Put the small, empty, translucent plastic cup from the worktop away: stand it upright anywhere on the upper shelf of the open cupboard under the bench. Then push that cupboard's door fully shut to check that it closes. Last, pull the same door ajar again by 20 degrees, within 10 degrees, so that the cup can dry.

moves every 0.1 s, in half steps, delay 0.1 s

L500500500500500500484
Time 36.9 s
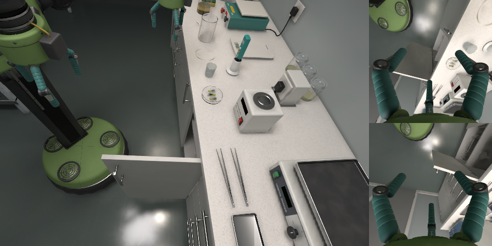C557 R436589325500600500565500576102e377545289 L499599408500600500564500576102e457549463

L501514497499496496500
L504534492497488491500
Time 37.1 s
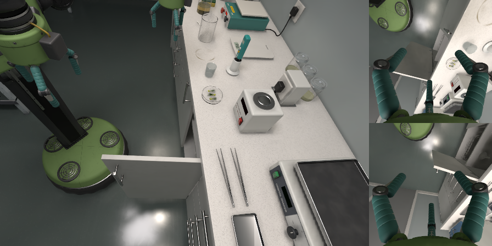C557 R435589325500600500565500576102e377545289 L499599408500600500564500577089e457549464

L509558489494480483500
L514576485492472477500
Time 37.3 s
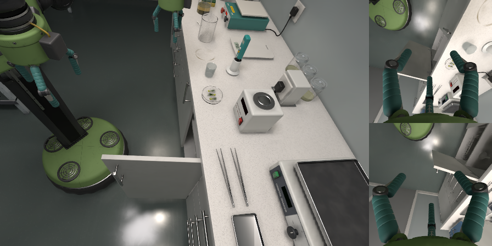C557 R435589325500600500565500576102e377545289 L499603407504600499561499580086e457551465

L518584485489468472500
L525584486486466471500
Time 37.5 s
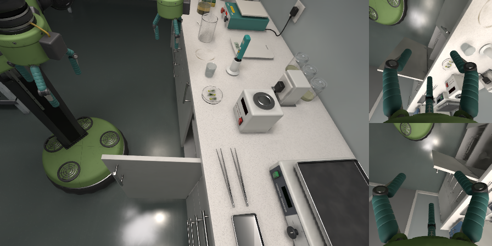C557 R435589325500600500565500576102e377545289 L501609406511599497553496584086e458554467

L530578490482464470500
L536570494480464473500
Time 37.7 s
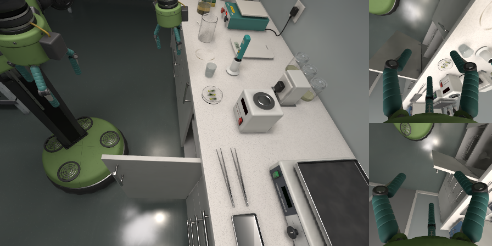C557 R436589325500600500565500576102e377545289 L503616405520598495545496589086e458559469

L542562501480466473500
L548554505480466473500e497580528
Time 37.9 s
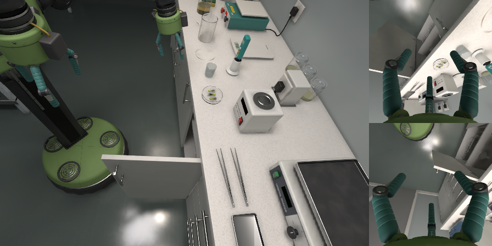C557 R435589325500600500565500576102e377545289 L506621405527596491535498594086e458564471

L554544510479466473500e494574525
L561534513476466472500e489538518
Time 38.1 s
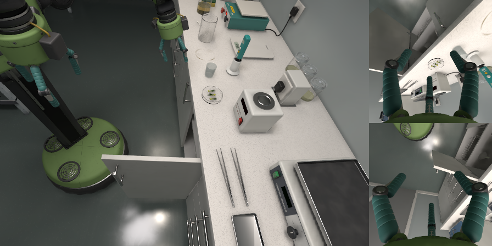C557 R436589325500600500565500576102e377545289 L510625406535593489526501596086e457571474

L570524519474468473500e482496516
L576514527475470475500
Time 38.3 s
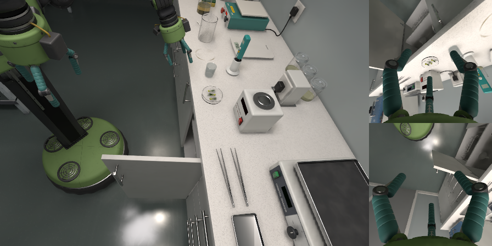C557 R436589325500600500565500576102e377545289 L516627406543589486518506598086e456572475

L581506534473470475500
L586500537473470475500
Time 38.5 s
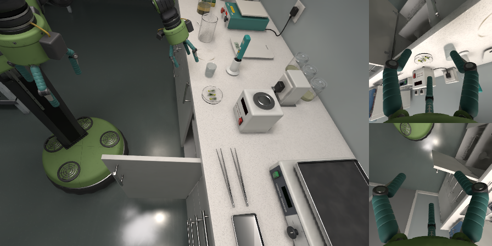C557 R435589325500600500565500576102e377545289 L522628409550585484510513599086e455570476

L590498538471470476500
L592498537469472477500
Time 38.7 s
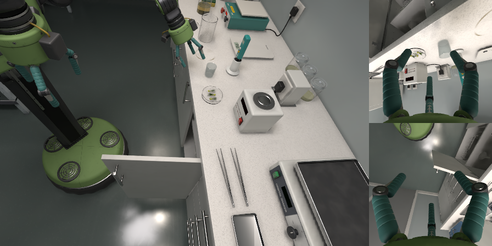C557 R435589325500600500565500576102e377545289 L529628412557580482503520598086e454569476

L589496534472474478500
L583498527475478481500
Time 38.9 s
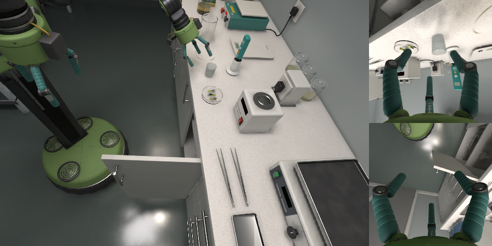C557 R436589325500600500565500576102e377545289 L536628415563575480497528596086e454570477

L563498519480484485500
hold
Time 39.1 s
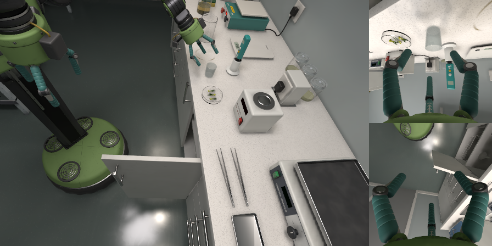C557 R436589325500600500565500576102e377545289 L542628416568571479493534594086e455572476

hold
L504498501
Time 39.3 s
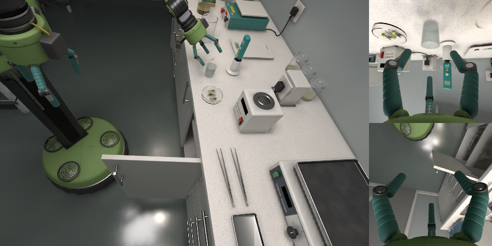C557 R436589325500600500565500576102e377545289 L544628417569569478493536593086e455573476

hold
hold
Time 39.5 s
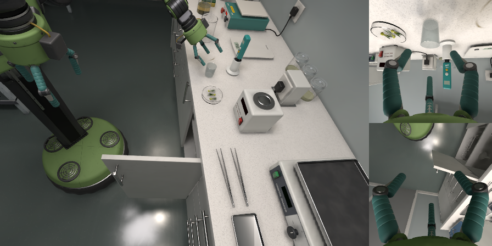C557 R435589325500600500565500576102e377545289 L544628417569569479493537593086e455573476

L511520496500500500497
L523540492
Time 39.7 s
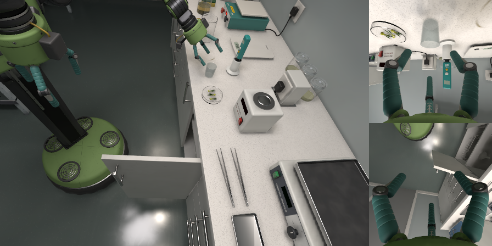C557 R435589325500600500565500576102e377545289 L545628417569569479493537593086e455574476

L532560489
L536566488
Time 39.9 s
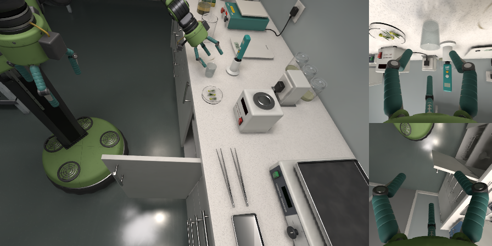C557 R435589325500600500565500576102e377545289 L547632416569569478493537593083e457579475

L532560489
L525550492
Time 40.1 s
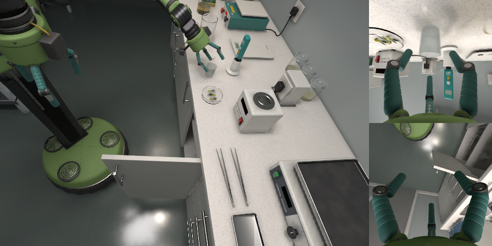C557 R436589325500600500565500576102e377545289 L550638415569569478492537593083e459586473

L517534494
L511524496
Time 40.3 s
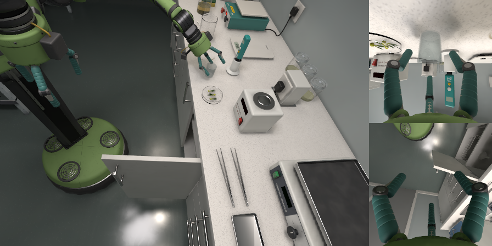C557 R436589325500600500565500576102e377545289 L551641415569569478492537593083e459590472

hold
hold
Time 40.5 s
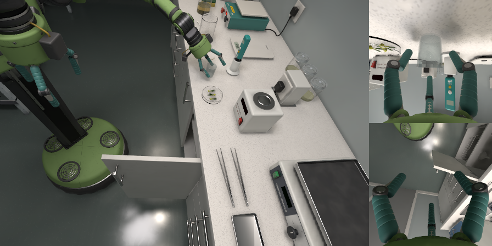C557 R435589325500600500565500576102e377545289 L552642414569569478493537593083e460591471

L502502499
hold
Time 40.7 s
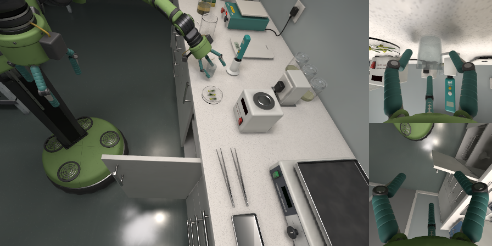C557 R436589325500600500565500576102e377545289 L552643414569569479492537593083e460592471

L499500498500500500469
hold
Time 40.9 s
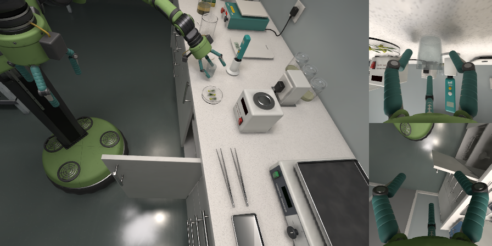C557 R435589325500600500565500576102e377545289 L552643414569569479492536593081e460592471

hold
L500500500
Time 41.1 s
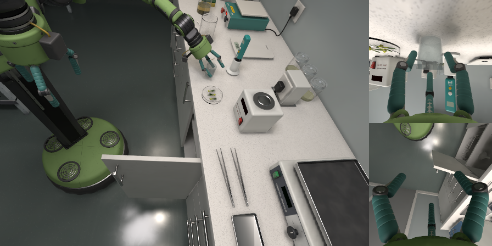C557 R436589325500600500565500576102e377545289 L552642414569569479492537593054e460592471

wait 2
L493490498
L479472492
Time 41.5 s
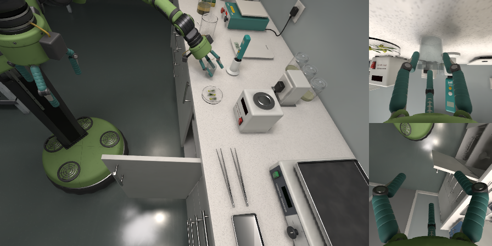C557 R436589325500600500565500576102e377545289 L552642414569569479492537593054e460592471

L452462482
L416462469
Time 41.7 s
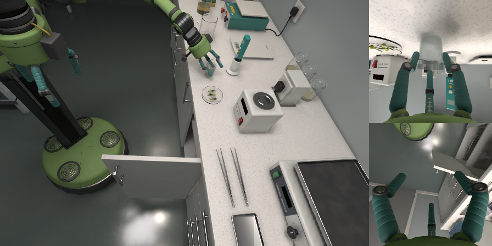C557 R436589325500600500565500576102e377545289 L550639413569569478492537593054e459588473

L386476454502498499500
L370492438500496500500
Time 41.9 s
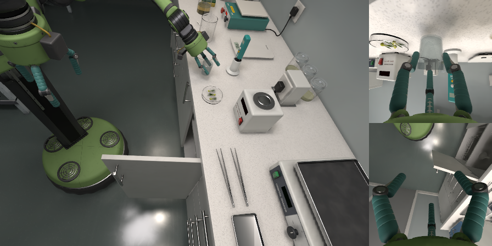C557 R436589325500600500565500576102e377545289 L542637410570569479492536593054e458582474

L368504426500496500500
L374510418500496500500
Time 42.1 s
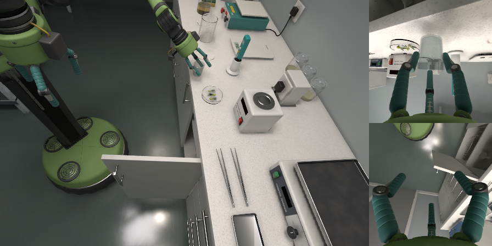C557 R435589325500600500565500576102e377545289 L531637405570569480491536593054e457580475

L385512420500496500500
L405508428498496501500
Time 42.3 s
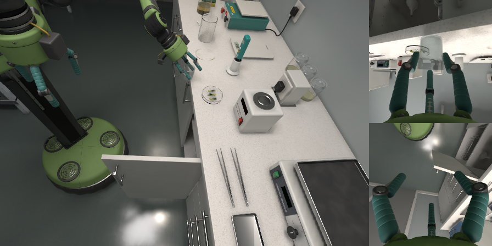C557 R436589325500600500565500576102e377545289 L521638398570569481490536593054e458585474

L430506447498496501500
L460502467
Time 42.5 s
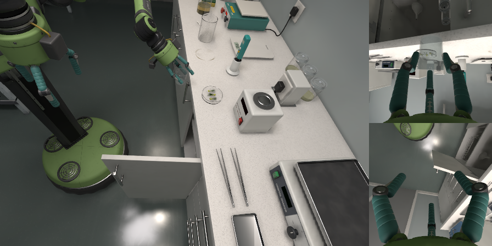C557 R436589325500600500565500576102e377545289 L515638393570569481489536592054e459591472

hold
hold
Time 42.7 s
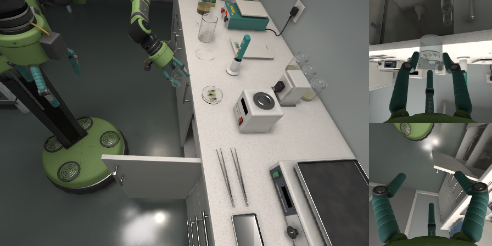C557 R435589325500600500565500576102e377545289 L512638391570569482489537592054e460594471

hold
hold
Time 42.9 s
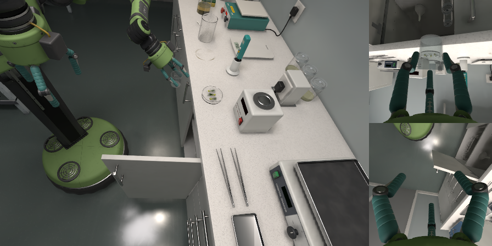C557 R436589325500600500565500576102e377545289 L512638391570569481489537592054e460594471

hold
R500506500 L500506500
R500516500e500516500 L500516500e500516500
R500530500e500530500 L500530500e500530500
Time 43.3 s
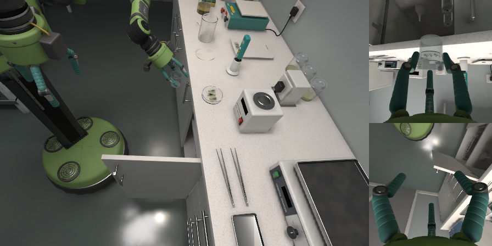C557 R435589325500600500565500576102e377545289 L512639391570569481489537592054e460595471

R500542500e500544500 L500544500e500544500
R500554500e500552500 L500554500e500552500
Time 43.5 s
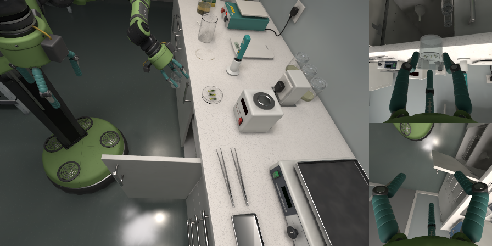C557 R435592325500600500565500576102e377548289 L512641391570569481489537592054e460598471

R500566500e501560497 L500566500e500560500
R500568500e501562497 L500568500e499562498
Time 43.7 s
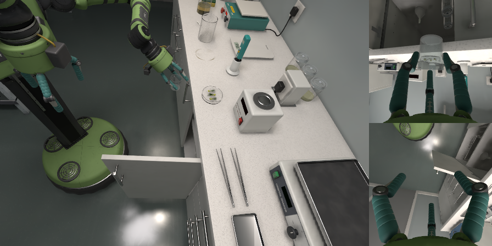C557 R435596325500600500565500576102e377553289 L512646391570569481489537592054e460602471

R500564500e501560497 L500564500e499560498
R500556500e500556500 L500556500e500556500
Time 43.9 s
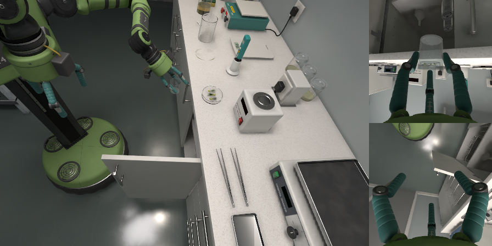C557 R435602325500600500565500576102e377558288 L512651391570569481489537592054e460607471

R500554500e500556500 L500554500e500556500
R500556500e500556500 L500554500e500556500
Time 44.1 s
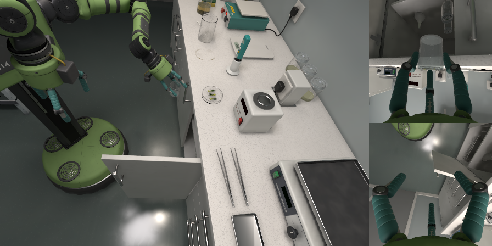C557 R436606325500600500565500576102e377562288 L512656391570569481489537592054e460612471

R500554500e500554500 L500554500e500554500
R500554500e500554500 L500554500e500554500
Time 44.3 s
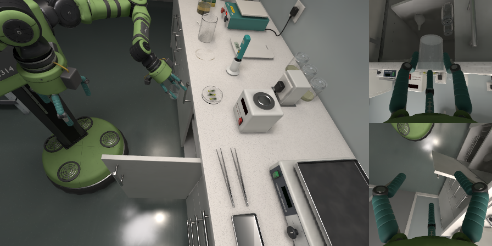C557 R436610325500600500565500576102e377567288 L512660391570569481489537592054e460616471

R500554500e500554500 L500554500e500554500
R500554500e500554500 L500552500e502554499
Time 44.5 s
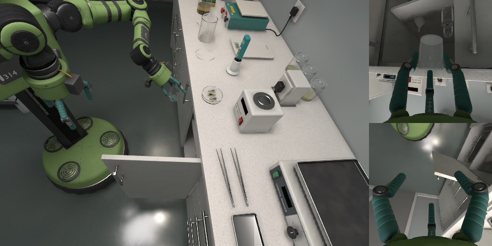C557 R436615325500600500565500576102e377571288 L512665391570569481489537592054e460620471

R500554500e500556500 L500554500e502554499
R500556500e500556500 L500556500e502556499
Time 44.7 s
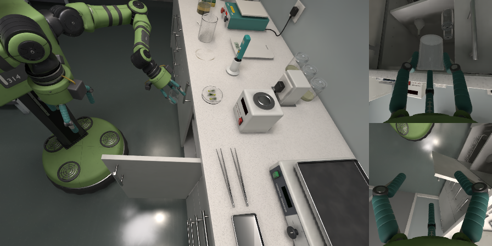C557 R436619325500600500565500576102e377575288 L512669391570569481489537592054e460625471

R500556500e500556500 L500556500e500556500
R500554500e500554500 L500554500e500556500
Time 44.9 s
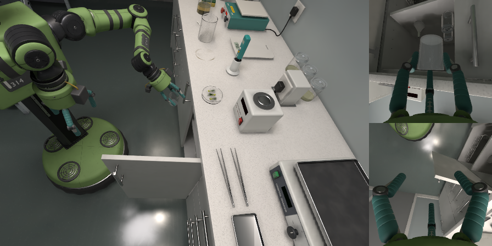C557 R436624325500600500565500576102e377580288 L512673391570569481489537592054e460629471

R500554500e500554500 L500554500e500554500
R500554500e500554500 L500554500e500554500
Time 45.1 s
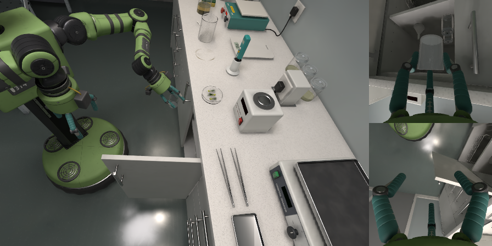C557 R436628325500600500565500576102e377584288 L512678391570569481489537592054e460634471

R500554500e500554500 L500554500e500554500
R500554500e500554500 L500554500e500554500
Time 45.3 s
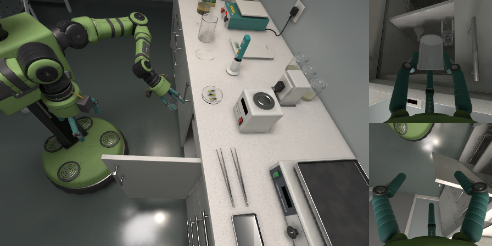C557 R436632325500600500565500576102e377588288 L512682391570569481489537592054e460638471

R500550500e501552502 L500550500e500552500
R500540500e499548504 L500540500e500548500
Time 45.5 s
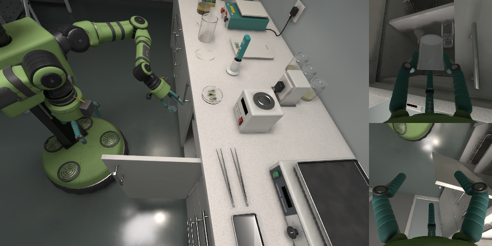C557 R436637325500600500565500576102e377593288 L512686391570569481489537592054e460642471

R500526500e499534504 L500528500e500536500
Le500522500
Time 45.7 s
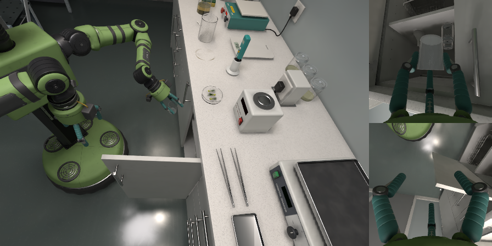C557 R436640325500600500565500576102e377596289 L512690391570569481489537592054e460646471

hold
hold
